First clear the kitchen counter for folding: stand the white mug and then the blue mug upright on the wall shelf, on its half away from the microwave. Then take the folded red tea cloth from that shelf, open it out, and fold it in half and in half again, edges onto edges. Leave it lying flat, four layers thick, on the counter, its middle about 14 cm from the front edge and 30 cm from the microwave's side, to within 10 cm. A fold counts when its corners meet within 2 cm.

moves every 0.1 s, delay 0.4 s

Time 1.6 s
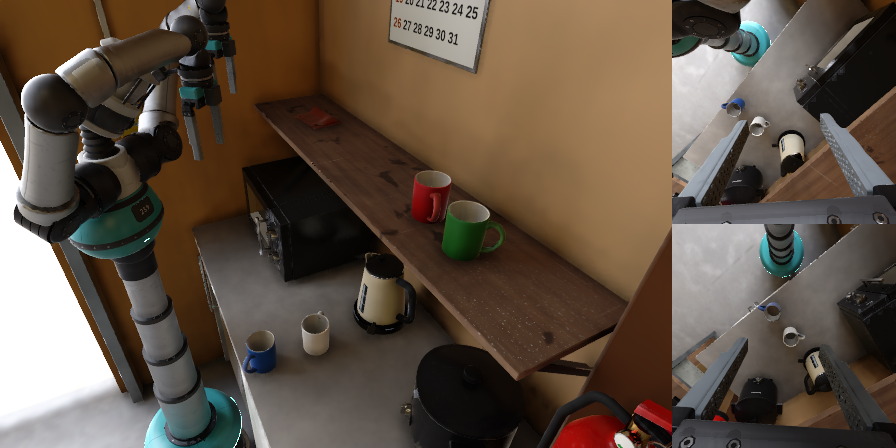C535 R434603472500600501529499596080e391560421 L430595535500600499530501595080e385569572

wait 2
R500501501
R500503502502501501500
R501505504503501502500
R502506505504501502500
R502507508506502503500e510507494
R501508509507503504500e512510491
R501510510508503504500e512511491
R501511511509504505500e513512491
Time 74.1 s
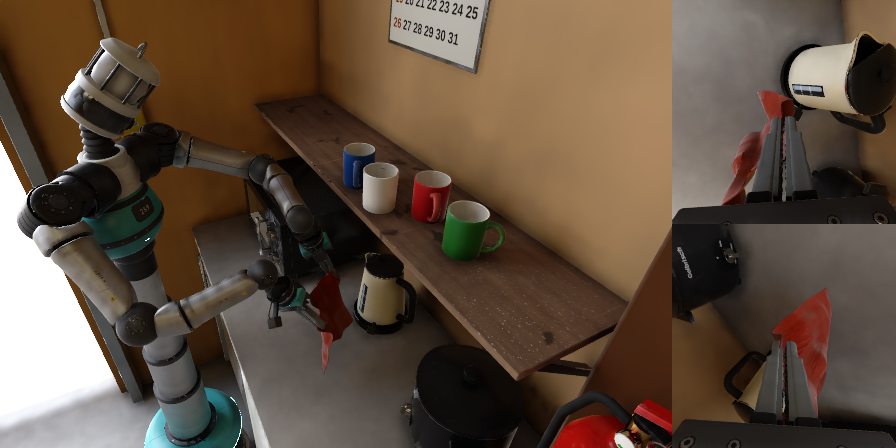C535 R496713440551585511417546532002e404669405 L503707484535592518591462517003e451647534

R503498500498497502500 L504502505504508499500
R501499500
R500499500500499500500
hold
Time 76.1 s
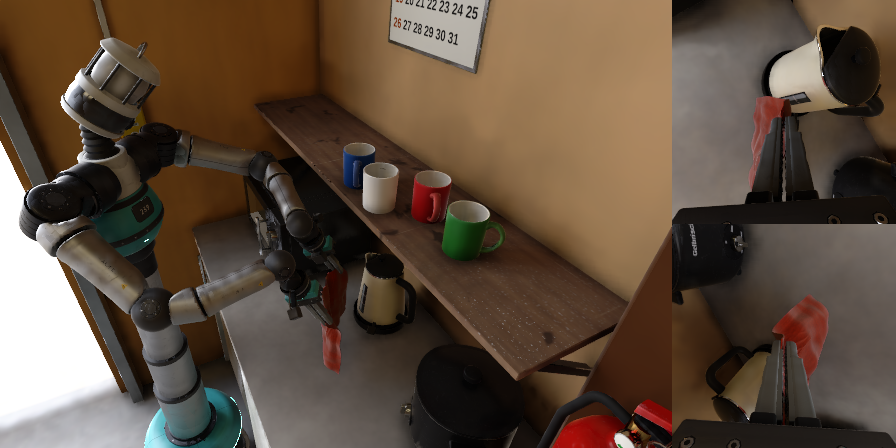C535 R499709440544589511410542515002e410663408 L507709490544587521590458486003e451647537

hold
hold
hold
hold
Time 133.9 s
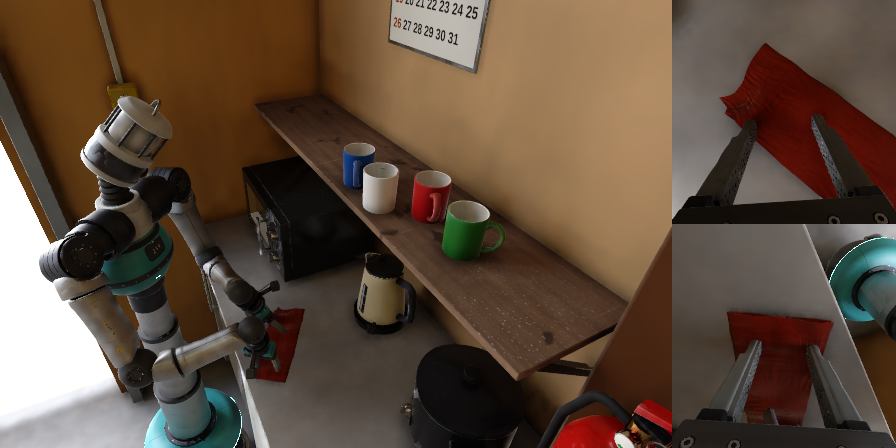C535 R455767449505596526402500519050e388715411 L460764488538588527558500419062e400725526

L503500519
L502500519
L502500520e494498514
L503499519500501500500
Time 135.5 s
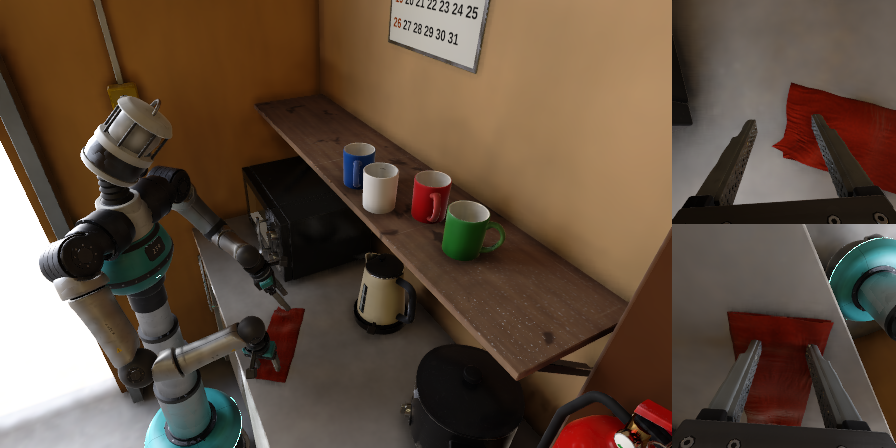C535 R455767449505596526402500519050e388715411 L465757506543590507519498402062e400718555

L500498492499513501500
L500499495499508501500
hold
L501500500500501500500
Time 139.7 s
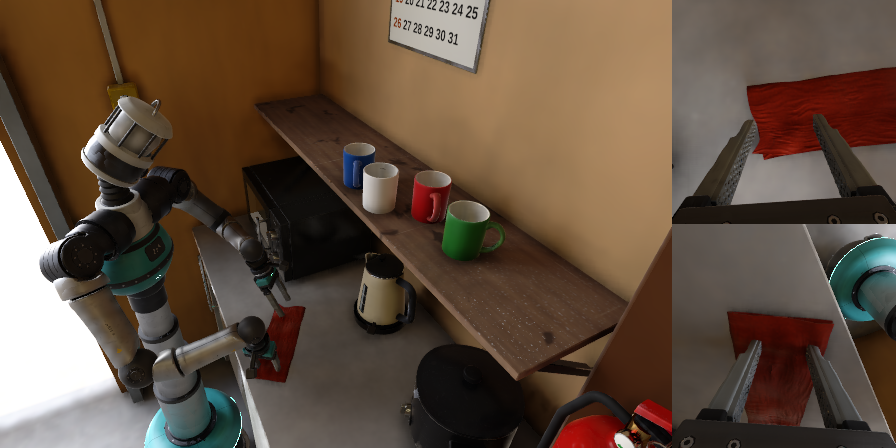C535 R455767449505596526402500519050e388715411 L464756499539591487481494402065e403713562

Le489510489
Le484514484
Le483514481
L499501501501500500500e485513482
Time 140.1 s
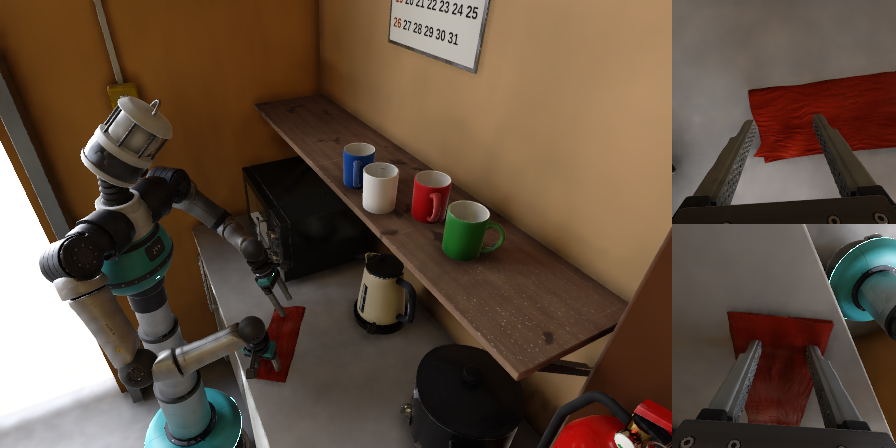C535 R455767449505596526402500519050e388715411 L465756499539591487481494402065e403713562

Le491507489
hold
hold
hold
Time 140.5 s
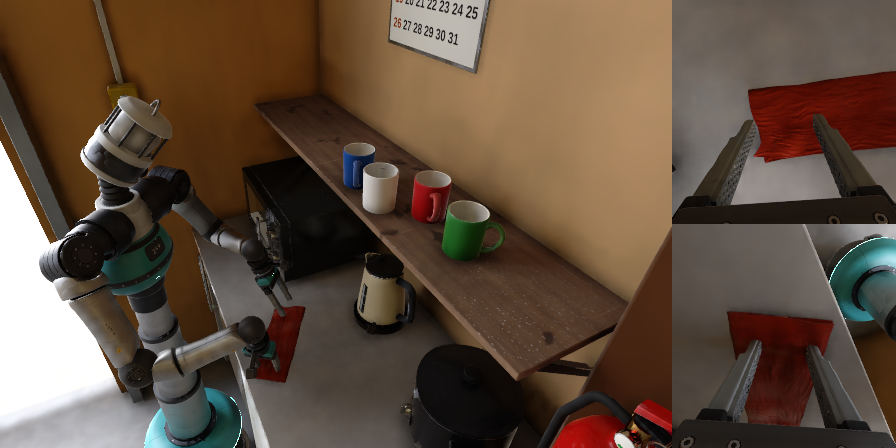C535 R455767449505596526402500519050e388715411 L465756499539591487481494402065e397718556

L500502500500499503500
L500504501501499507500
L501508502502499512500
L500510503502499515500
L500510503502500516500e525497492
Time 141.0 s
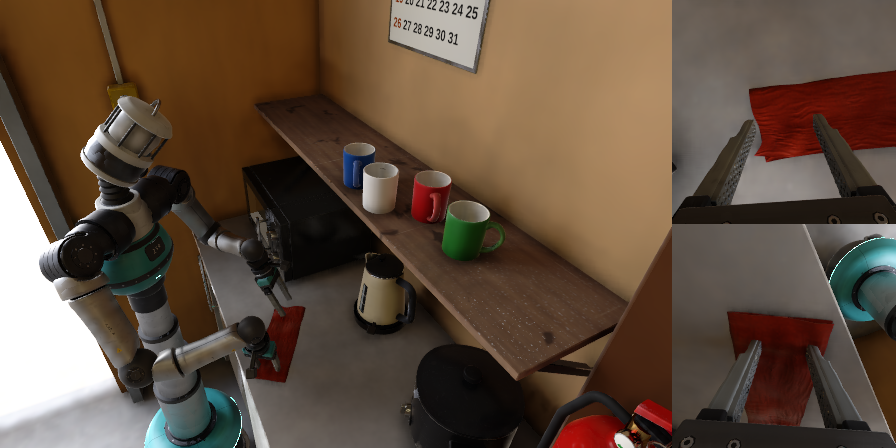C535 R455767449505596526402500519050e388715411 L465756499539591488481495402065e396720553

L500510502502500515500e526493496
L500511502502499510500e519493499
L500512502501499506500e510495501
L499511501e505497503
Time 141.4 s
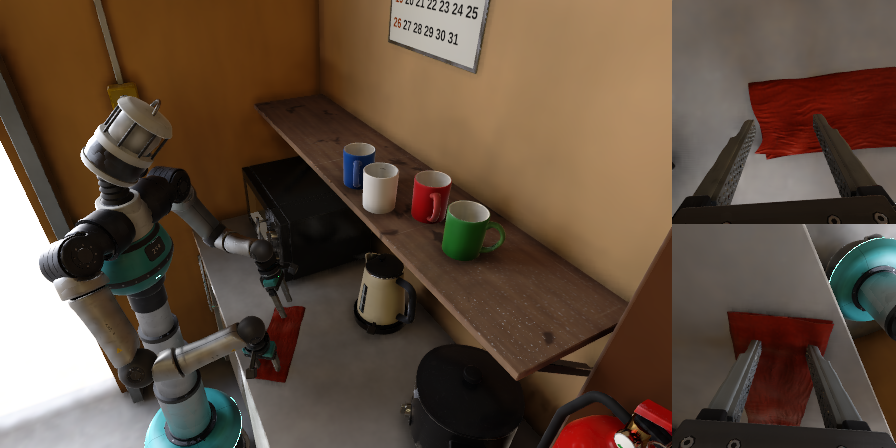C535 R455767449505596526402500519050e388715411 L465760500521597491484494402065e404719549

L500509500e502497504
Le501498503
hold
L500503500500501500500
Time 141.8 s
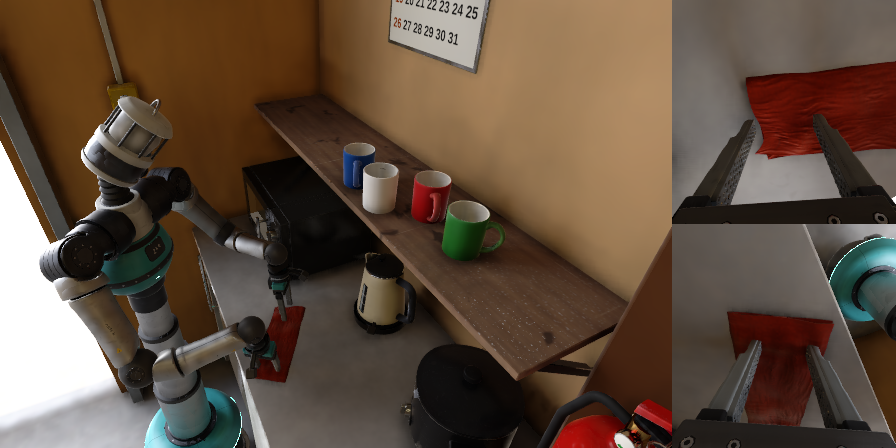C535 R454767449505596526402500519050e388715411 L465764501508599493485495401065e410717549

hold
L500503499500500500493
L500503498499500500500
L500502496499500500488
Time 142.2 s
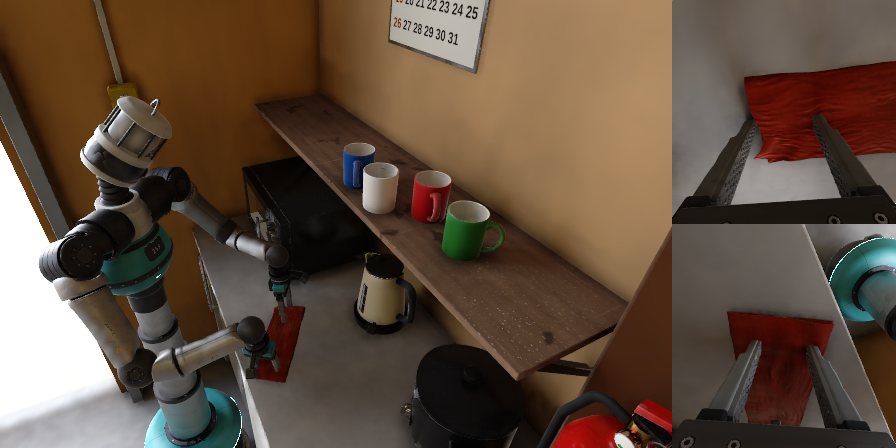C535 R454767449505596526402500519050e388715411 L465766501508600494485495401065e411716550

L500502496499500500500
L500502496499501500492
L499502495498501500500
L499502496499500500493
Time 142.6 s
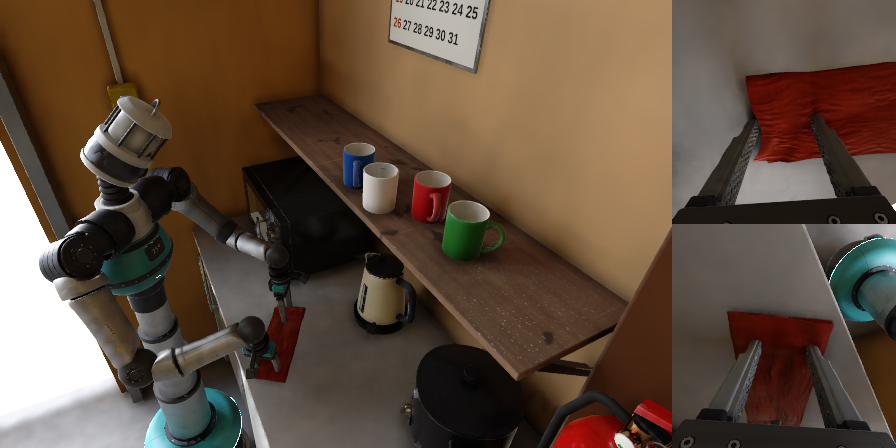C535 R454767449505597526402500519050e388715411 L465766501508600494485495401058e411716550

L499502495499500500500
L499503497499500500494
L499503496
L499503497499500500493
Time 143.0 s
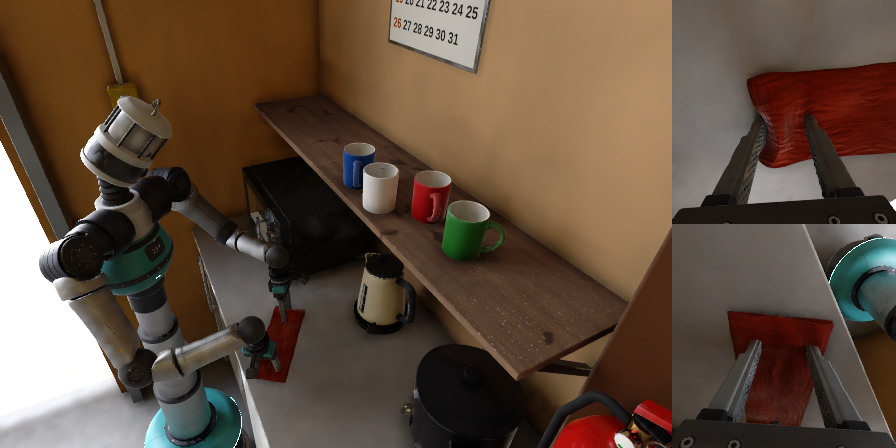C535 R454767449505596526402500519050e388715411 L465766499507599492484494401044e411716550

L499503496498500500500
L499503497498500501493
L499503496
L499503497499500500493
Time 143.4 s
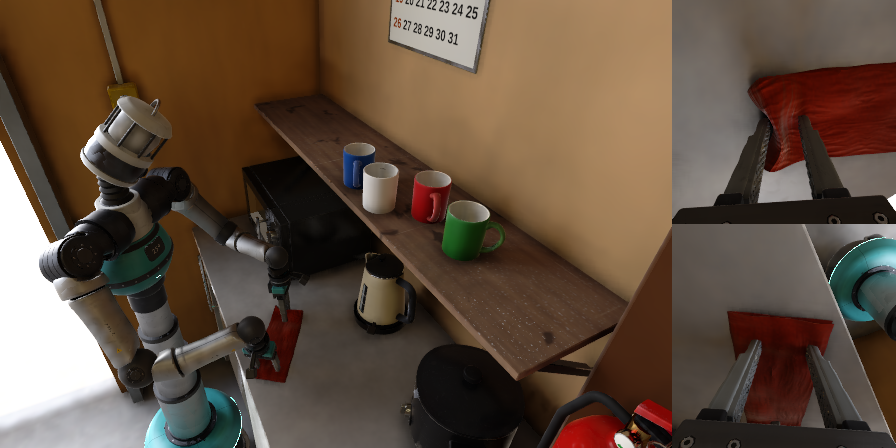C535 R454767449505596526402500519050e388715411 L464766498507599490485492402032e411717549

L499502496
L499503497500500500493
L499503496
L499503497500500500494
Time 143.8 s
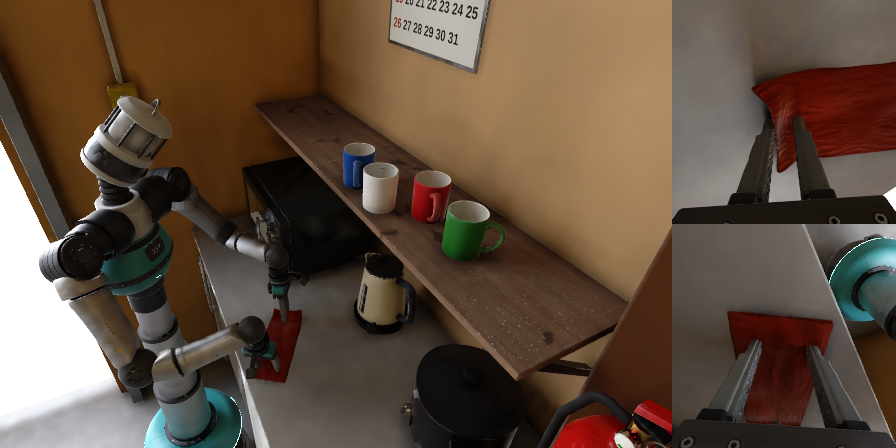C535 R454767449505596526402500519050e388715411 L464766496507599487485489402019e410717549

L499503498500500500494
L499504500501500501495
L499504500501500501495
hold
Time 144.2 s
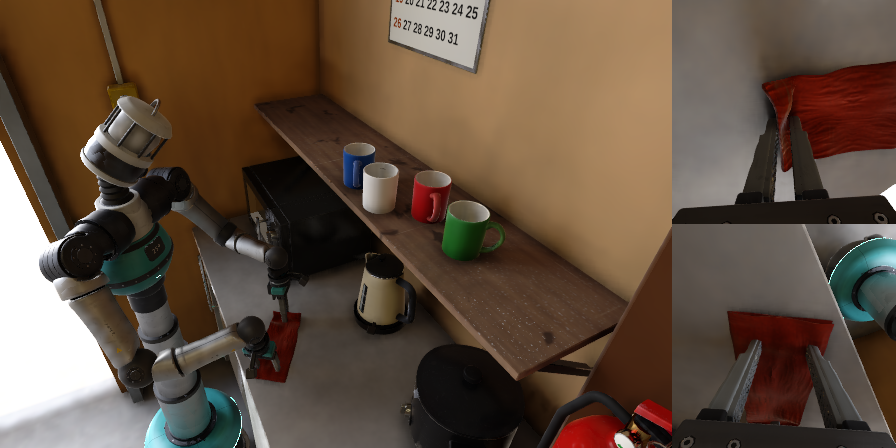C535 R454767449505596526402500519050e388715411 L464765494507599486484487402010e410717548

hold
L499499499501500500500
L499494497
L500490496501500499500
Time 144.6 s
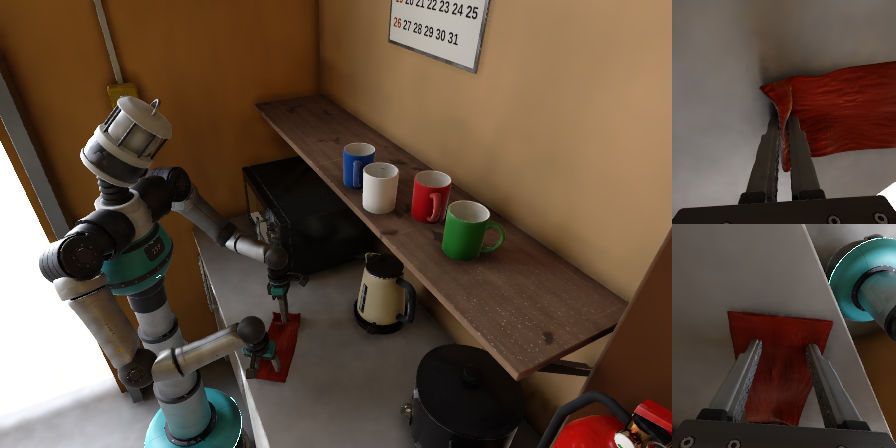C535 R454767449505596526402500519050e388715411 L464765494507599486485487402009e411717548

L500487495
L499487496501500499500
L500489497
L500493498
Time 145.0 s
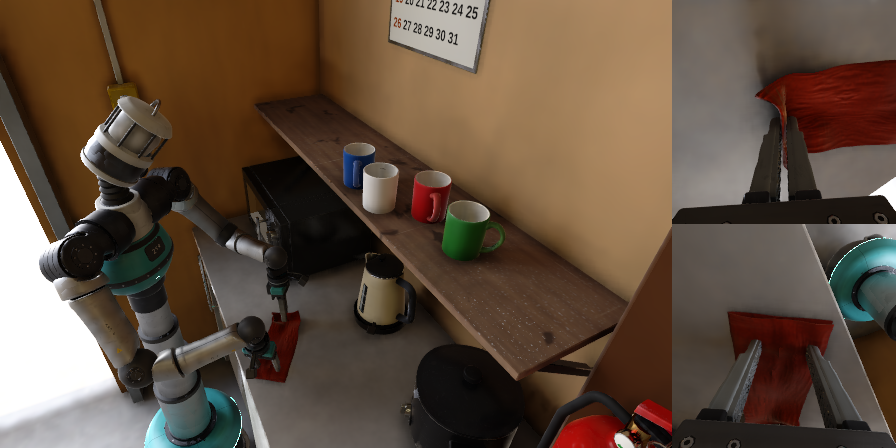C535 R454767449505596526402500519050e388715411 L464763493507599487485488402005e411717547

hold
hold
hold
R500494499 L499495495499500499500e498503496
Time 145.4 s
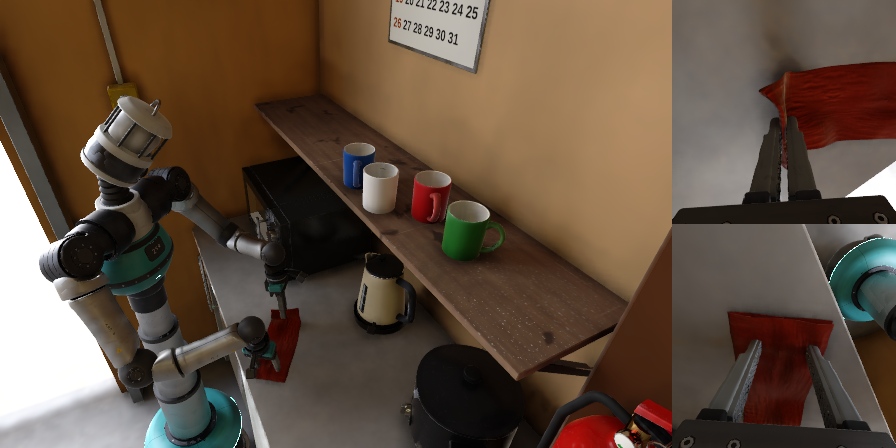C535 R454767449505597526402500519050e388715411 L463758492508599488484490402005e413717547

R500487496500500500504 L498488489497500498500
R500480486499500500500 L497482482495501497500
R499478476498499500509 L496480478494501497500e507496500
R498482465498498501500 L496482474494501497500e508497498
R497489457497497501508 L497485473494501496500
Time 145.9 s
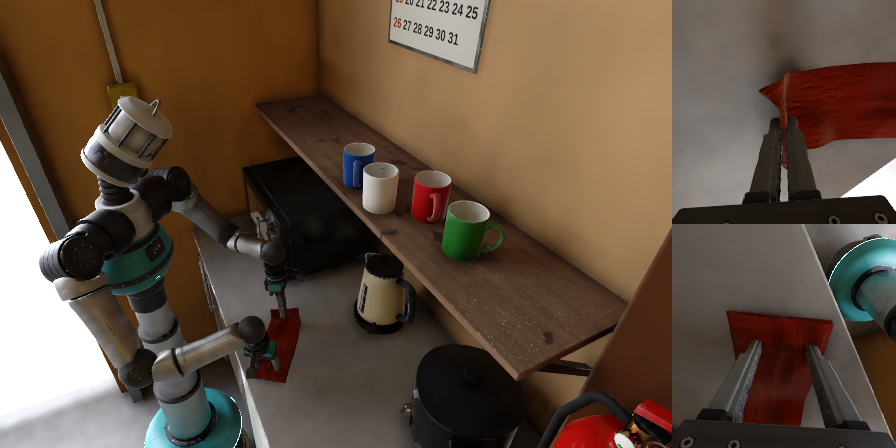C535 R454765449505597526402500519050e388715410 L463756490509599487484488402005e413718545

R497492453497497501500 L496490470496501496500
R498491453497497500507 L496495470499500496500
R498492454497497500500 L496501471503499498500
R498492456497497501503 L496505472506499499500
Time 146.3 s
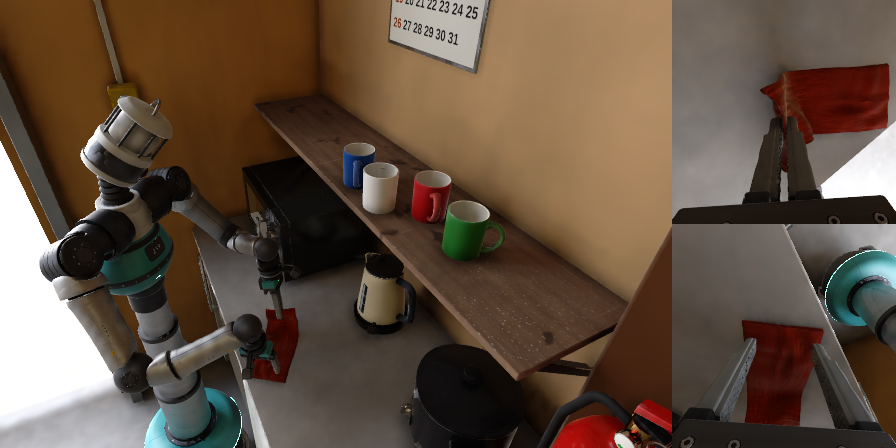C535 R454758439504597524401500517062e388712404 L461749482513597480482482403005e415717544

R499494466498498501500 L496509474509499500500
R499496479498498501500 L496512476512498501500e507499461
R499498490499499500500 L496515479514497502500
L497515481514498502500
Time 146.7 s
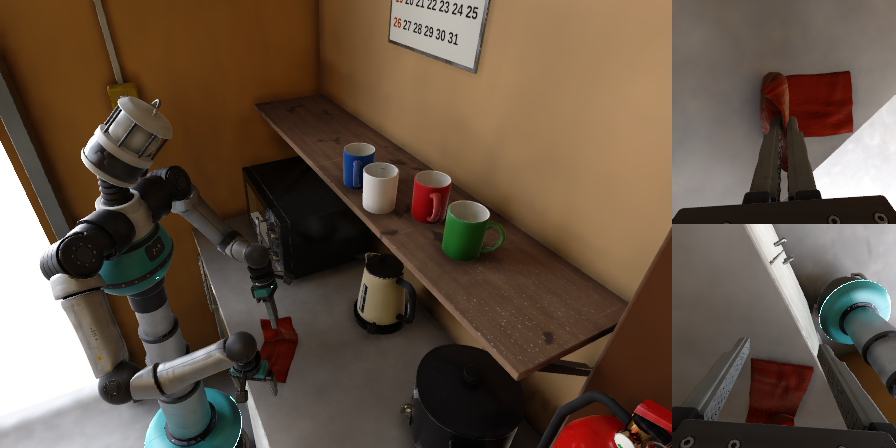C535 R453754416503598519401500512080e385705393 L459747468518596480482483403005e418718532

R500501500 L498512486511498501500
L498509491507499501500
L499505496504499501500
L500501499
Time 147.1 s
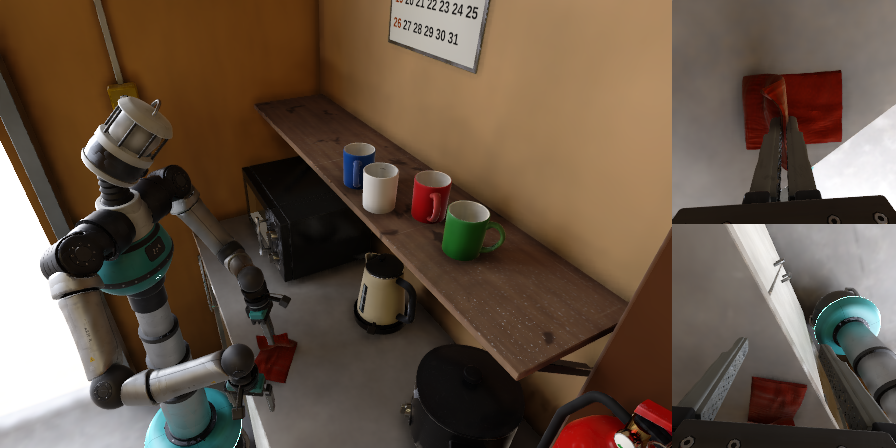C535 R452752408502598517400500510080e385703390 L458752459517598496485498401005e421717519

hold
hold
L500503498502500501500
L500507497506500501500
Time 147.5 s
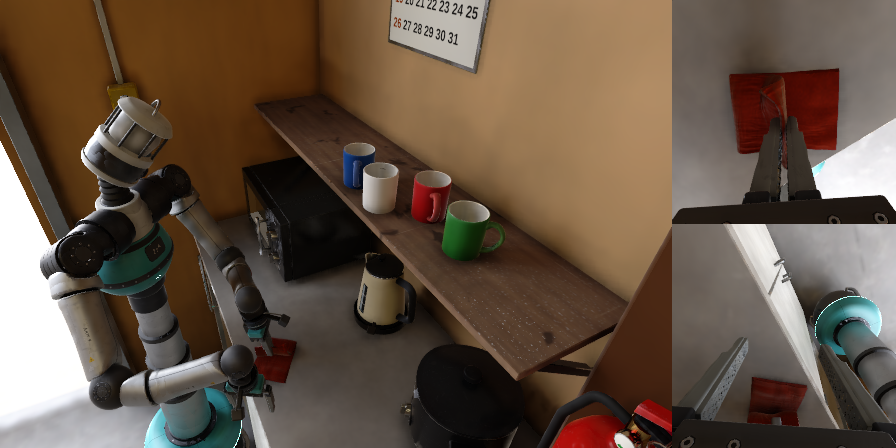C535 R452752408502598518401500510080e384703390 L457756454515598509487511401005e422715509

L499510496509500501500
L498511495510499502500
L499510496509499502500
L500508497507499502513
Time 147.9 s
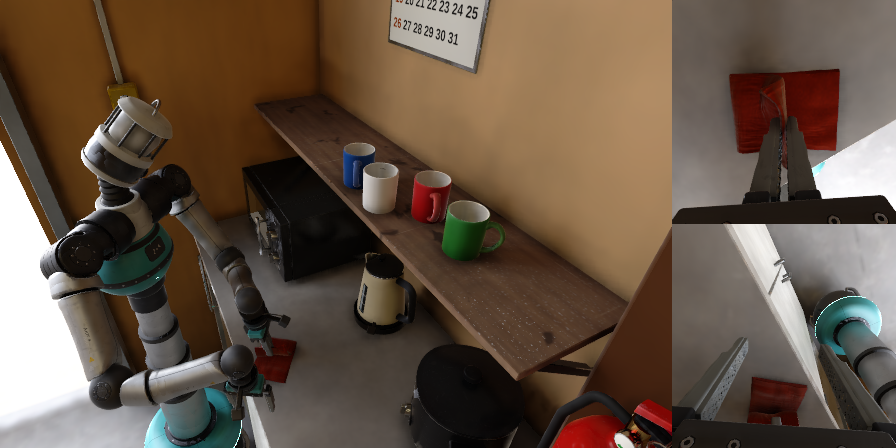C535 R452752408502598518401500510080e384703390 L457756454514598510487512402005e422715509

L500504499
hold
hold
L500500500500500500514
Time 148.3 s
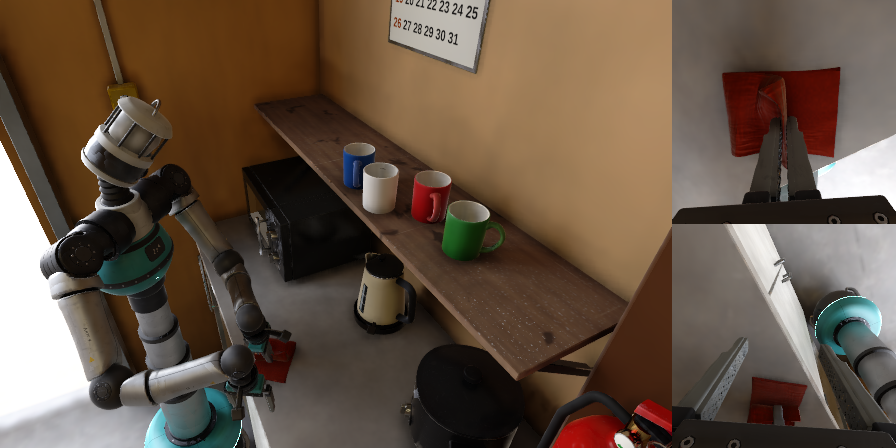C535 R452752408502598518401500510080e384703390 L457761452511596525488526404006e423711499

L500500499499500500500
L500499499498501500520
L500498499497501501500
L500498497496500501519
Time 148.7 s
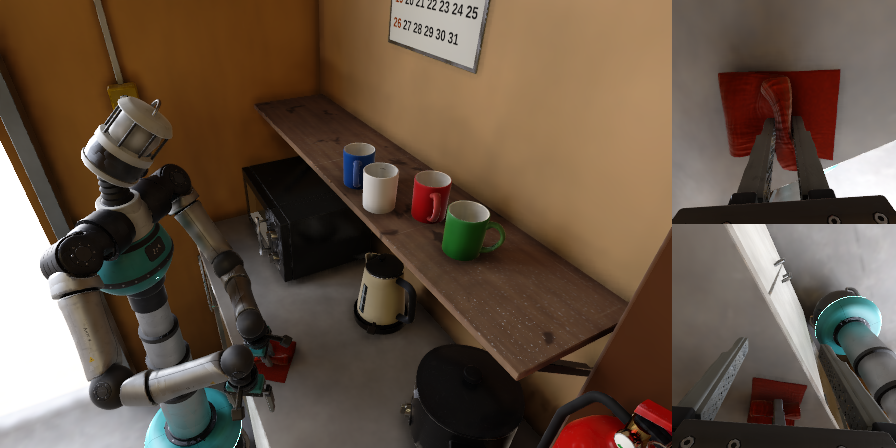C535 R452752408502598518401500510080e384703390 L457762452511596526488528405018e423710498

L499499495495500501500
L499499494495500501517
L499499495495500500500
L499500495496500500500
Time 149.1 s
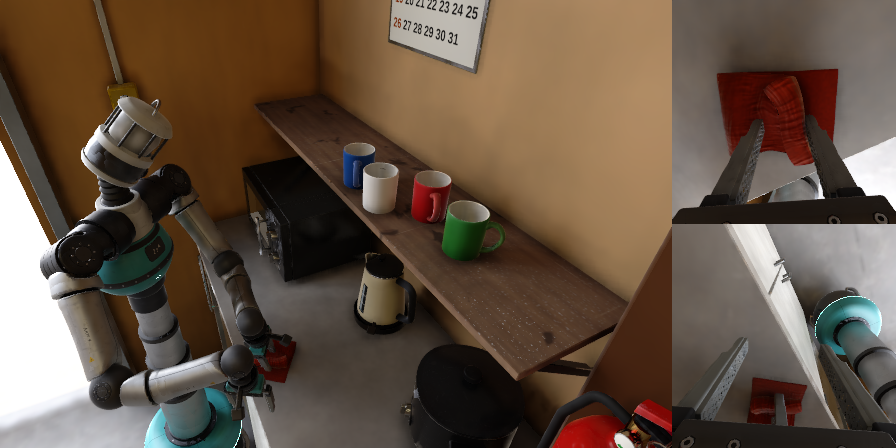C535 R452752408502598518401500510080e384703390 L457761451510597523487524404051e423711499

hold
hold
hold
hold
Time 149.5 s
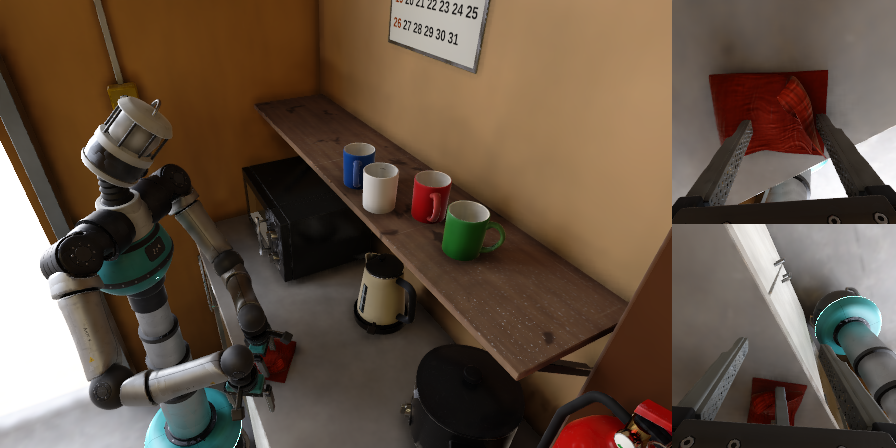C535 R452752408502598518401500510080e384703390 L456761449510598516487517402072e423712501

L500500497498500500503
L500500493497500501505
L499499492496501501500
L499498490494501500500
L499496491493500499500
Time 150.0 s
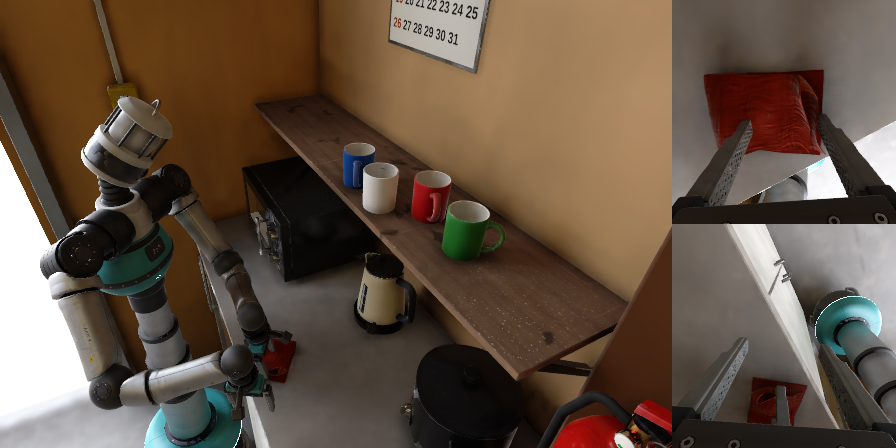C535 R452752408502598518401500510080e384703390 L456761448509599514487515402073e423712501

L500493493493500499500
L500493495494501499500
L500495497495501499500
L500497498
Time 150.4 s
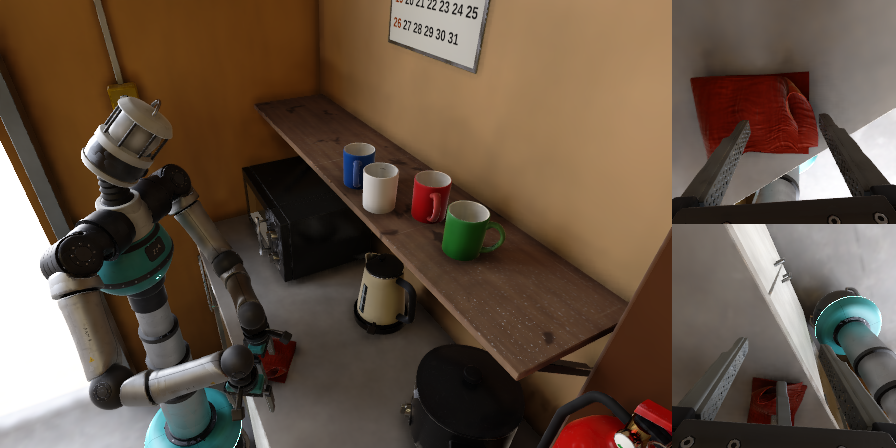C535 R452752408502598518401500510080e384703390 L456760444509599506486507401077e422713501

hold
hold
hold
L505502500
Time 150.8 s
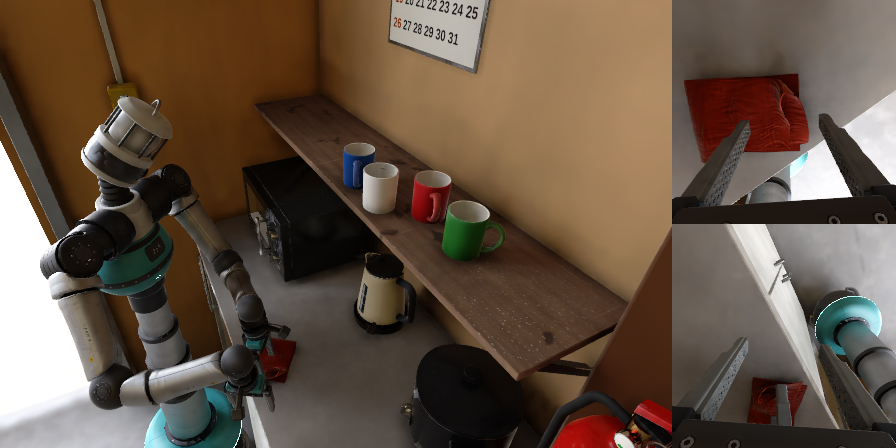C535 R452752408502598518401500510080e384703390 L456758443510599499485500401077e422714503

L511504499
L514508498
L513512497500500500487
L510510495
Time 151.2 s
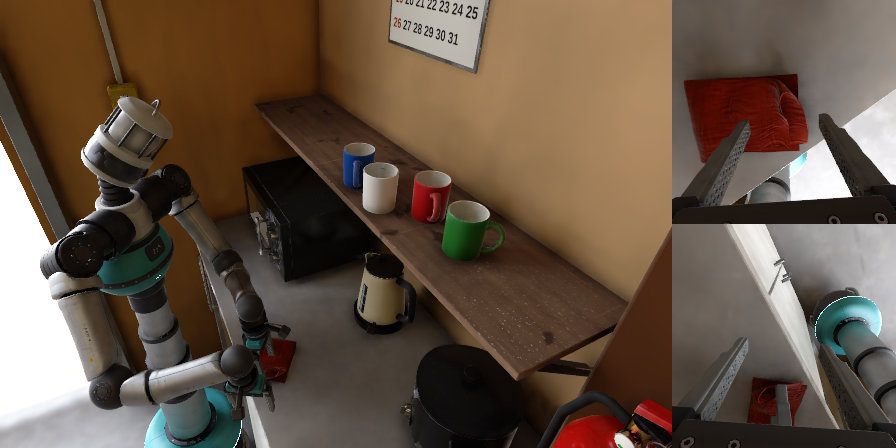C535 R452752408502598518401500510080e384703390 L456758442510599499485500401077e422714503

L507507493500500500479
L505504492
L504501492499500500484
L503500493
